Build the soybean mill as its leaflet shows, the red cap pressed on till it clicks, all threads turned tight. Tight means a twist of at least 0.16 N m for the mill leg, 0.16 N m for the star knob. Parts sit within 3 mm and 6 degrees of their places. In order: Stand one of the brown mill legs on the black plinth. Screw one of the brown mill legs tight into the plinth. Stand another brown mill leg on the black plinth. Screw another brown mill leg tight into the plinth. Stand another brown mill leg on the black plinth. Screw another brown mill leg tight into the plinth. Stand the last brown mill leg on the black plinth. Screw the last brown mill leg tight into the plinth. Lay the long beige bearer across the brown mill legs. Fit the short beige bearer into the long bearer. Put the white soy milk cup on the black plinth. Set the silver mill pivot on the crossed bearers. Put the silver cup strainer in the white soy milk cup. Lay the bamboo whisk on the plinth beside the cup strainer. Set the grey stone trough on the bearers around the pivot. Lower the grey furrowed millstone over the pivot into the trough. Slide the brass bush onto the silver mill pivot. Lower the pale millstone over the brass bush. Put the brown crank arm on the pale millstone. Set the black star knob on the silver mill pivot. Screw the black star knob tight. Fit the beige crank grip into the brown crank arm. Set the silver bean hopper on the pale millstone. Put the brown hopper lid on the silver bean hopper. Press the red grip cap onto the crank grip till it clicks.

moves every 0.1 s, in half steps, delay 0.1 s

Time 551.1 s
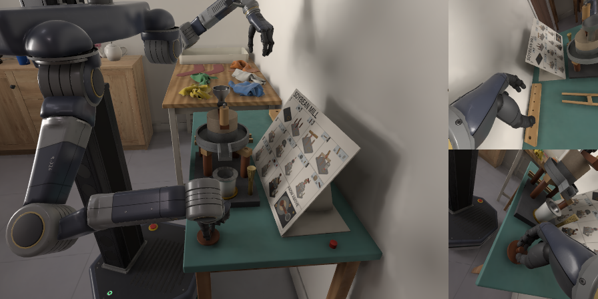C531 R489634370500600500508500600012t515533625i524560626m506560626r490540566l479539559e416596337 L534552529500600500438500578068t515495624i524412625m506412625r490460566l478461559e458542565

Rt502516495i499492498m500492497
Ri499491497r500500497
R497488499t501515495m499492497r500500497l501501498
R498468501l501501498
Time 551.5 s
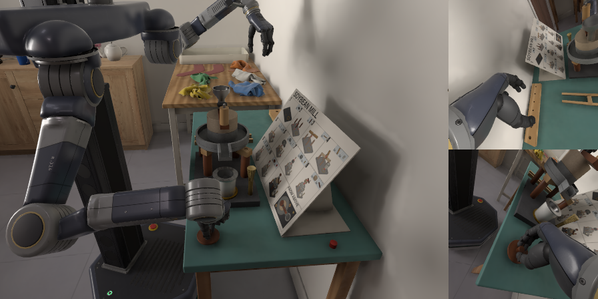C531 R489634370500600500508500600009t515536624i524561625m507559625r490540563l479540557e416596337 L534552529500600500438500578068t515495624i524412625m506412625r490460566l478461559e458542565

R499444503r500500497l501501498e511480480
R500422504r500500497l500500498e518470472
R499404512e527466471
R501392522500502500500m500494497r500501497l500500498e535462470
